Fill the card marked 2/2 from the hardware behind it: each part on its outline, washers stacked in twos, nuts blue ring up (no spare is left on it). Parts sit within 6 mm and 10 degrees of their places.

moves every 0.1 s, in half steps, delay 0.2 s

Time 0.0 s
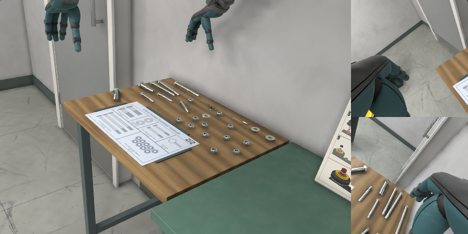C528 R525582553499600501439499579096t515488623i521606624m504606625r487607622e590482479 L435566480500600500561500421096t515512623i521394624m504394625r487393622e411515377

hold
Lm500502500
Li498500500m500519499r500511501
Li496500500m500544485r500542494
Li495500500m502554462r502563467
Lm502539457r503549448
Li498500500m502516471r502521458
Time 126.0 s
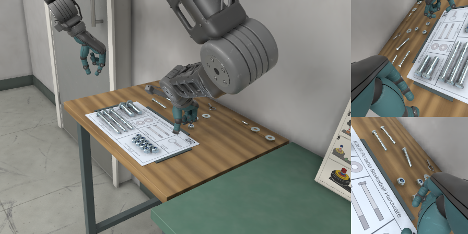C528 R516636499499600500537500593025t517519606i516575608m507543574r490540566e531545399 L434611544490600499401490493004t515467624i516439626m506456574r490460566e358504588

R564498581e521502570
R559500577e519500570
R555500573e515496568
R545500559e511496556
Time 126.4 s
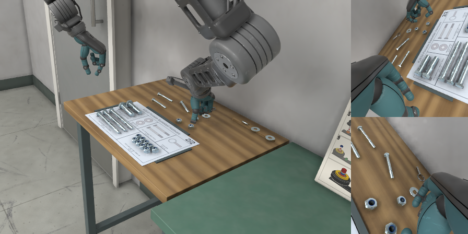C528 R530636517499600500537500593025t517519606i516575608m507543574r490540566e535545414 L434611544490600499401490493004t515467624i516439626m506456574r490460566e358504588

R535498541e507496540
R518500520e502498520
Re500500506
hold
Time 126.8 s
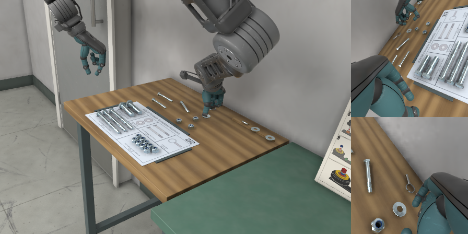C528 R537635526499600500537500593025t517519606i516575608m507543574r490540566e537545423 L434611544490600499401490493004t515467624i516439626m506456574r490460566e358504588

hold
R498508508
R496520518
R495528528
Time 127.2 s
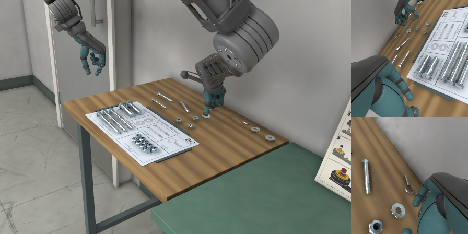C528 R537636527499600500537500593025t517519606i516575608m507543574r490540566e537545424 L434611544490600499401490493004t515467624i516439626m506456574r490460566e358504588

R495534528
R496530520
R498524508
hold
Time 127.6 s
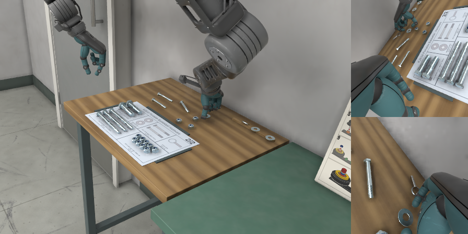C528 R536643532499600500537500593025t517519606i516575608m507543574r490540566e533548431 L434611544490600499401490493004t515467624i516439626m506456574r490460566e358504588

hold
R500504498
hold
Rt500504500i500496501
hold
Ri500496501
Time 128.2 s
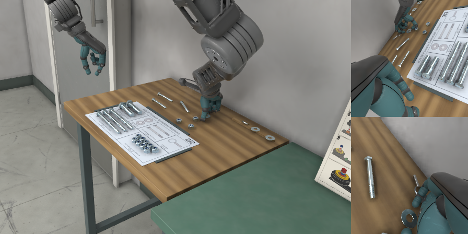C528 R536644533499600501537500593023t517520606i517573607m507543574r490540566e532549432 L434611544490600499401490493004t515467624i516439626m506456574r490460566e358504588

Rt500503500i500495501
Rt500503500
Ri500495500
Rt501503500i501495500
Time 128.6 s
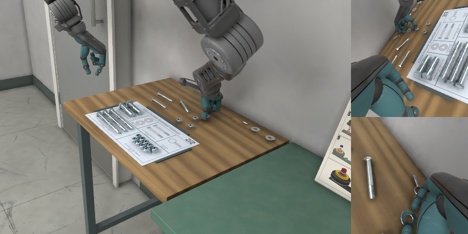C528 R536644533499600501537499593016t517525606i517568607m507543574r490540566e532549432 L434611544490600499401490493004t515467624i516439626m506456574r490460566e358504588

Rt501503500i501495501
Rt500500499i500499500
Rt500503498i500497498m500500497r500500498
R498504494r500500497
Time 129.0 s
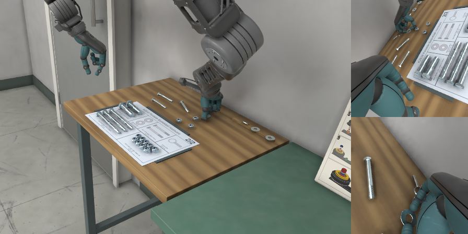C528 R536644533499600501537499593014t517525607i518565608m507543574r490540566e532549432 L434611544490600499401490493004t515467624i516439626m506456574r490460566e358504588

R498494496t500504499i500496499m500500497r500500497
R498484498i501495499m500500497r500500497
R496464498t500502499m500500497r500500497e516486486
R484450496t500501499i501496499m500500497e520484480
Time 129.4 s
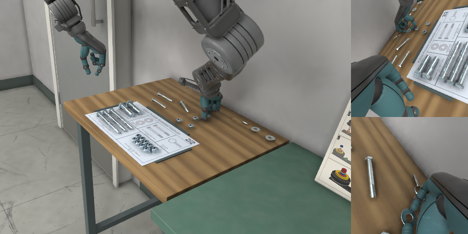C528 R536642532499600500537500593013t517526607i517566608m507544570r490540562e533548431 L434611544490600499401490493004t515467624i516439626m506456574r490460566e358504588

R450458487r500501498e503498472
R414476478i500497499r500501499e485514466
R393490472r500501500e473524470
R393498470e468528475
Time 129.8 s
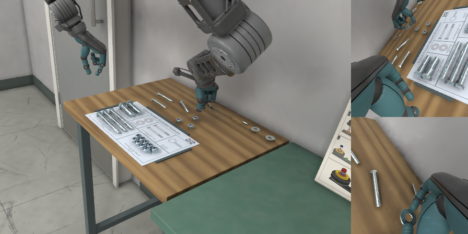C528 R525634530499600500537500593013t517526607i518566608m507544567r490541559e533548425 L434611544490600499401490493004t515467624i516439626m506456574r490460566e358504588

R393500470e462528479
R391500472e460528483
R393502474e458528487
R401506474e458526491
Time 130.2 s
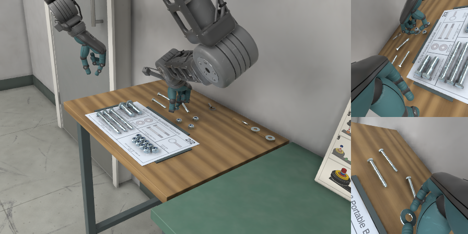C528 R502634523499600500537500593013t517526607i517566608m507544567r490542560e525554420 L434611544490600499401490493004t515467624i516439626m506456574r490460566e358504588

R428516479e464522495
R458526489e474516500
R484520496e486508502
Re496502502
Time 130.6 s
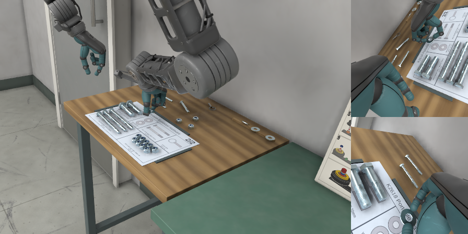C528 R486637519499600500537500593013t517526607i517566608m507544567r490542560e518559419 L434611544490600499401490493004t515467624i516439626m506456574r490460566e358504588

hold
hold
R502512500
R504524500
R502526500
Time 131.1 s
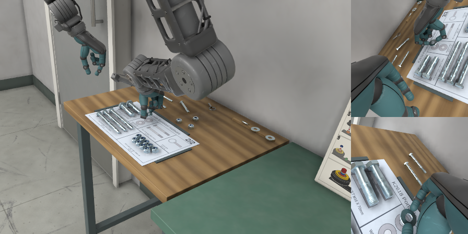C528 R486638519499600500537500593013t517526607i517566608m507544567r490542560e517559419 L434611544490600499401490493004t515467624i516439626m506456574r490460566e358504588

R500522498
R500512500
hold
hold
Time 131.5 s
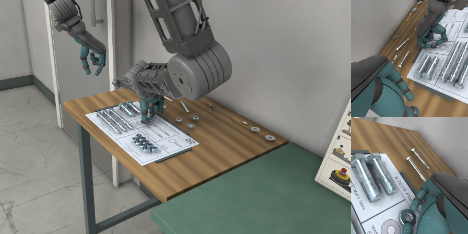C528 R486643519499600500537500593013t517526607i517566608m507544567r490542560e515560420 L434611544490600499401490493004t515467624i516439626m506456574r490460566e358504588

hold
hold
hold
hold
